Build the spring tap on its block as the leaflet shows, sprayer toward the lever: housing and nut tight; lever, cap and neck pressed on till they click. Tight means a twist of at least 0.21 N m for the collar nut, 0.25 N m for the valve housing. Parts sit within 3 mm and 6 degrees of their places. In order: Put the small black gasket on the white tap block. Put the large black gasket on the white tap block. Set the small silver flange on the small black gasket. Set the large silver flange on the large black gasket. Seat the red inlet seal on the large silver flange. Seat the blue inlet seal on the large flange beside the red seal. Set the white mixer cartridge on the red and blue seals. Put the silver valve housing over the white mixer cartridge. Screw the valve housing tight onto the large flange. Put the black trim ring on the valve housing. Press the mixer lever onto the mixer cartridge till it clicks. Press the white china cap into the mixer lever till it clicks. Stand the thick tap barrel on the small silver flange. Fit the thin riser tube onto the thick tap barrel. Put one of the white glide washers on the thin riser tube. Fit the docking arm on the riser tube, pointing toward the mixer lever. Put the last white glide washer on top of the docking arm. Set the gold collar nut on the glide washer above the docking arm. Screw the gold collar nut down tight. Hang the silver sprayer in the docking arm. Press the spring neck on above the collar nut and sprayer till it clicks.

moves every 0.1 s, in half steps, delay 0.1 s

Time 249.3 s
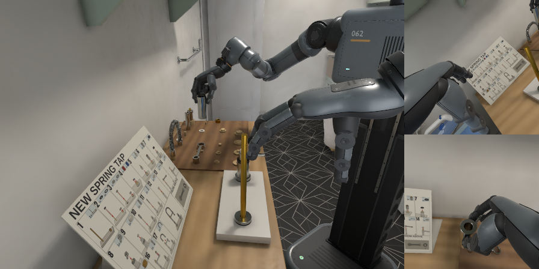C525 R499565462485589456409506541015t517525623i525567625m506545564r486542557e576557543 L533545323476596511589527462096t517513622i529394623m506393625r482393621e645532334

R527446409498476500500
R528446411498476500500
R528446411500478500500
R528446411500478500500
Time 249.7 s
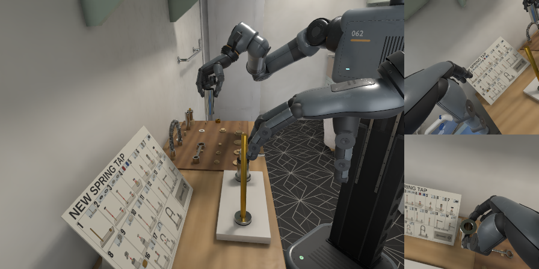C525 R506553441493589454403505525015t517525623i525567625m506545564r486542557e563554532 L533545323476596511589527462096t517513622i529394623m506393625r482393621e645532334

R527448409498478498500
R527454407498476498500
R529464405498476500500
R530478401498476500500
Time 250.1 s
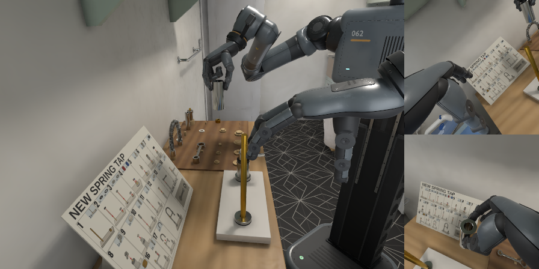C525 R512544420502588453400506507015t517525623i525567625m506545564r486542557e552551516 L533545323476596511589527462096t517513622i529394623m506393625r482393621e645532334

R531492398500474500500e473486432
R531502396500474500500e479488433
R529508399498476500500e487494433
R529512405498476500500e492496436
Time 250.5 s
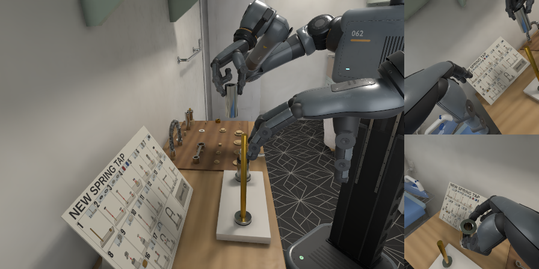C525 R519544397511589455401506488015t517525623i525567625m506545564r486542557e547548500 L533545323476596511589527462096t517513622i529394623m506393625r482393621e645532334

R522516426498482500500
R513518453498488500500
R506512480t505526492
hold
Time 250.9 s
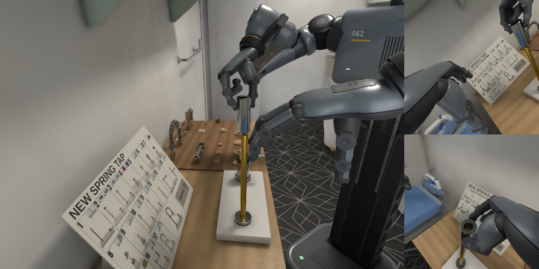C525 R523547385515589457403505478015t517525623i525567625m506545564r486542557e547548493 L533545323476596511589527462096t517513622i529394623m506393625r482393621e645532334

hold
hold
R502508500500500498500
R504518499
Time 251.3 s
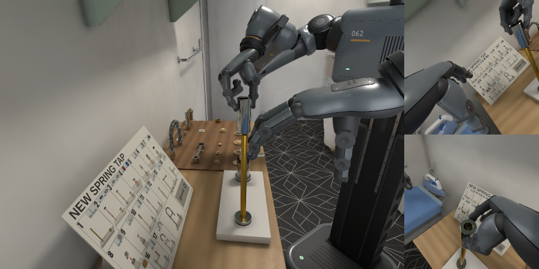C525 R523548386515589456403506478015t517525623i525567625m506545564r486542557e547549493 L533545323476596511589527462096t517513622i529394623m506393625r482393621e645532334

R504528501
R502538502
R500558502
R500578502
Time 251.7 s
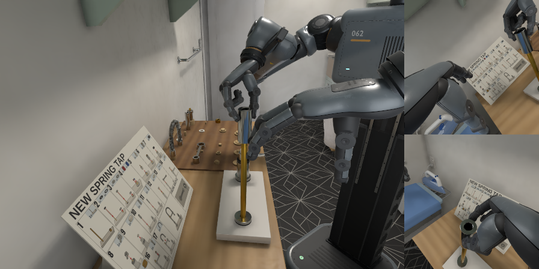C525 R524557386516589456403506478015t517525623i525567625m506545564r486542557e550553496 L533545323476596511589527462096t517513622i529394623m506393625r482393621e645532334

R500590500e521530524
R500590500e521528523
R500590502e522530520
R500590502e523530516
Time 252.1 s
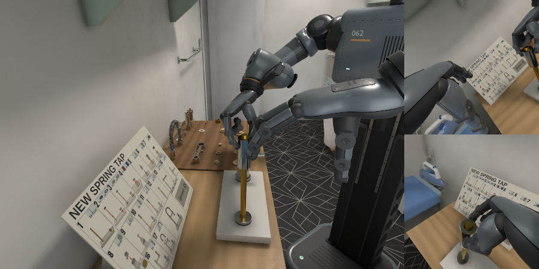C525 R524578386516589456403506478015t517525623i525567625m506545564r486542557e554560500 L533545323476596511589527462096t517513622i529394623m506393625r482393621e645532334

R500590502e525528512
R500592502e524528510
R500590500e523528506
R500588500e523526502
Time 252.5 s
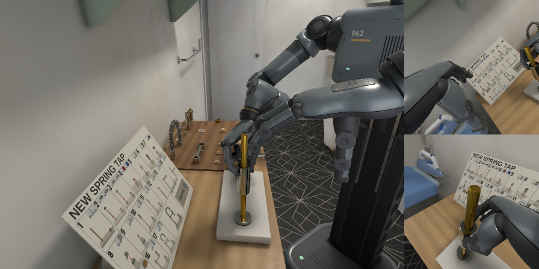C525 R524598386516589456403506477015t517525623i525567625m506545564r486542557e560566502 L533545323476596511589527462096t517513622i529394623m506393625r482393621e645532334

R500582502e522522500
R500572502e520520498
R500552502e514514497
R500532500t504521494i498481493e508508498
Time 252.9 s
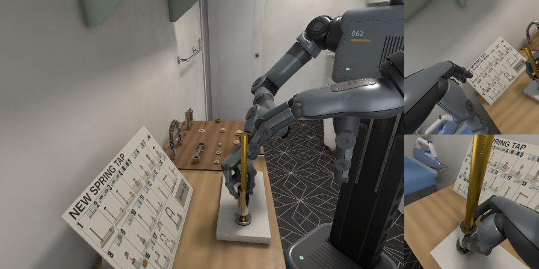C525 R524614386516588456403506477015t517525623i525567625m506545564r486542557e564570502 L533545323476596511589527462096t517513622i529394623m506393625r482393621e645532334

R500516502t501507499i499493499
Rt500499500i500501500
Rt500499500i500501500
Rt500498500i500501500
Rt500498500i500502500
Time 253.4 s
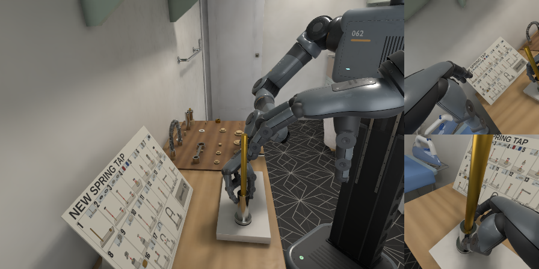C525 R524616386516588456403506477018t517523623i526569625m506545564r486542557e564571502 L533545323475596511589527462096t517513622i529394623m506393625r482393621e645532334

Rt500494500i500505500m500500502r500499502
Rt500491500i501511500m500499506r500499505
Rt501493500i501508500m500500506r500499505
Rt500496500i500504500m500500506r500499506
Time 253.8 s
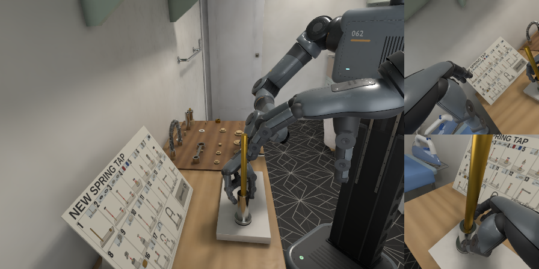C525 R524616386516588456403506477028t517516624i526576625m506544567r487541560e564571502 L533545323476596511589527462096t517513622i529394623m506393625r482393621e645532334

Rm500500506r500499505
Rr500499504
Rr500500503
hold
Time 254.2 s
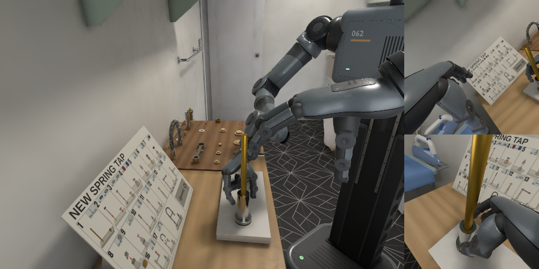C525 R524616386516588456403506477031t517514624i526578625m506544574r487540566e564571502 L533545323476596511589527462096t517513622i529394623m506393625r482393621e645532334

Rt500501500r500500501
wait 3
R495492517
R488482541500502500500t500503500i500497500
R482478565500508500500i500496500
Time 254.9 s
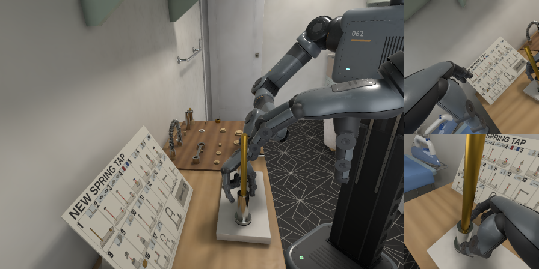C525 R523614390515589456403506478030t517515624i526578625m506544574r487540567e564570505 L533545323475596511589527462096t517513622i529394623m506393625r482393621e645532334

R479478583500514500500t501511499i499488498m500500498r500500498
R479480594502518502500t500503500i500498500m500500501r500499500e510484571
R478480596502520502500t500508499i499491498m500500499r500500499e512480573
R476482598502522500500t499497501i500504501m500500501r500500501e520480572
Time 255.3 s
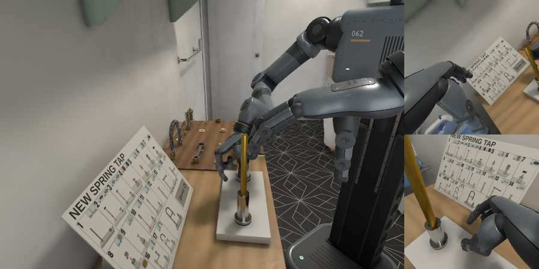C525 R517610410509589455401505491020t517521623i526571625m506544574r487540566e567567521 L533545323475596511589527462096t517513622i529394623m506393625r482393621e645532334

R478484598502522500500e523478567
R479486600502522500500t500496500m500500501e523474565
R479488600502524500500e524474563
R479492600502524500500e528472560
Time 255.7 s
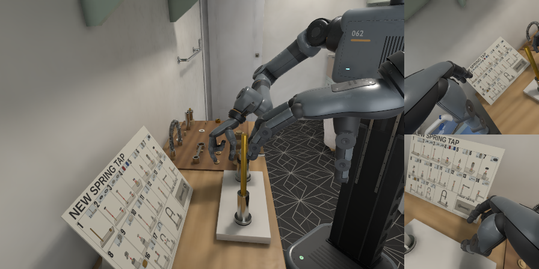C525 R512607433501589455401506509023t517519623i526573625m506544575r487540567e572561536 L533545323476596511589527462096t517513622i529394623m506393625r482393621e645532334

R479494600504522499500e529468556
R480496599504522501500e530468551
R480498599504522501500e532468549
R480498599502522500500e531464545
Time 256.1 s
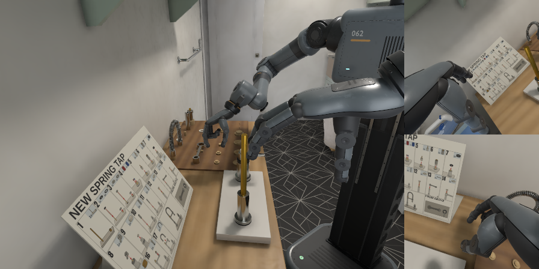C525 R507606455493590458404505527024t517519623i526573625m506544575r487540567e579554548 L533545323476596511589527462096t517513622i529394623m506393625r482393621e645532334

R478500598502524500500e530466539
R478500600504524499500e531468535
R479498600504522499500e531468533
R480498598502522500500e528470527
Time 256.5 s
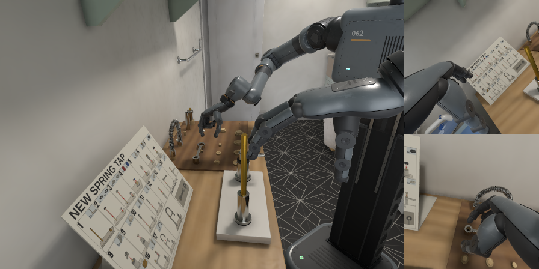C525 R502606478486591461410505543024t517519623i526573625m506544575r487540567e586546557 L533545323475596511589527462096t517513622i529394623m506393625r482393621e645532334

R480500598502524500500e527474523
R478500600504524499500e527476521
R477498600504524499500e524478518
R478498598502524500500e523484514
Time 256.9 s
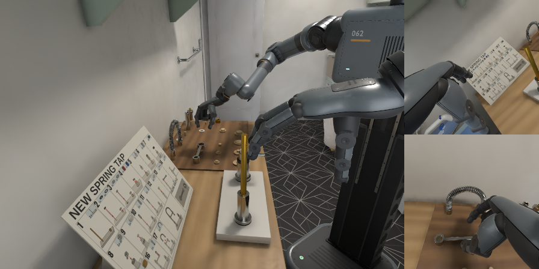C525 R497606501480592465420505559024t517519623i526573625m506544575r487540567e593541562 L533545323475596511589527462096t517513622i529394623m506393625r482393621e645532334

R478498598502522500500e521486512
R479500602504522499500e516488509
R477498600504524499500e514490508
R476498598502524498500e509494504
